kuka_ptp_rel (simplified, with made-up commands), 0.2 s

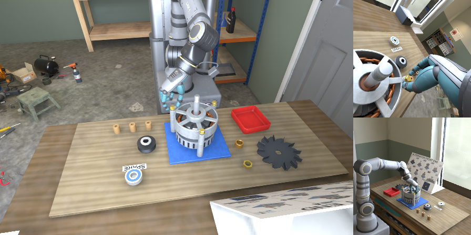R joints 15 -5 18 114 -37 66 90, 418 -73 131, 0 1 -100, 29 -96 -1, 12, tips 13 21 104, 12 57 105, 6 36 62. Torso joints 404. Base. Camera 913 -127 527, -74 10 -67, 14 99 -1

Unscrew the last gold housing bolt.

PTP_REL {A1 0.11, A2 1.18, A3 0.47, A4 -1.05, A5 -0.21, A6 1.95, A7 2.19}
